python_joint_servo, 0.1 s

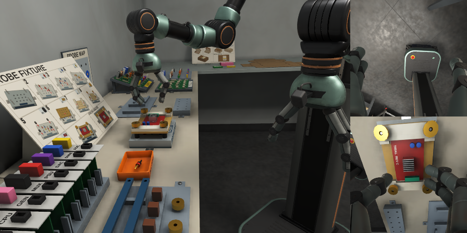R joints 27 7 78 7 -106 42, 549 -288 135, -3 1 -100, 72 -69 -3, 50, tips 0 -34 145, 12 33 146, -12 33 146. L joints 13 -10 94 -10 -106 89, 484 182 114, 0 0 -100, 0 -100 0, 126, tips 0 75 145, 12 -74 147, -12 -74 147. Torso joints 880. Base. Camera 941 364 348, -56 -75 -35, -79 61 -5
right.servo_j([0.469, 0.125, 1.357, 0.123, -1.856, 0.737])
right.gripper.move(0.050)
right.move_thumb(0.000, -0.034, 0.145)
right.move_index(0.012, 0.033, 0.146)
right.move_middle(-0.012, 0.033, 0.146)
left.servo_j([0.227, -0.166, 1.632, -0.168, -1.858, 1.560])
left.gripper.move(0.126)
left.move_thumb(0.000, 0.075, 0.145)
left.move_index(0.012, -0.074, 0.147)
left.move_middle(-0.012, -0.074, 0.147)
torso.move(0.880)
base.move(0.000, 0.000, 0.000)

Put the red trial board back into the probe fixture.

right.servo_j([0.487, 0.129, 1.402, 0.129, -1.922, 0.742])
right.move_thumb(0.000, -0.033, 0.145)
right.move_middle(-0.012, 0.032, 0.146)
